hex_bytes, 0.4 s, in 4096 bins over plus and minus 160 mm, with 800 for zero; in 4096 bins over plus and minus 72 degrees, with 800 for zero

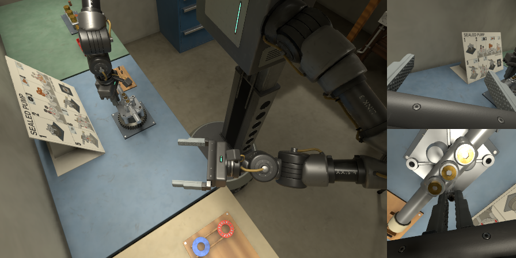R -309 749 609, 0 100 0, -4 0 -100, 12. L -30 564 256, -99 7 8, 8 5 100, 110. Base. Camera 868, 1 84 54, 100 -1 0

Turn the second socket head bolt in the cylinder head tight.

80080A7FD7FE7FF7E2FFF800800800800800800000800800800
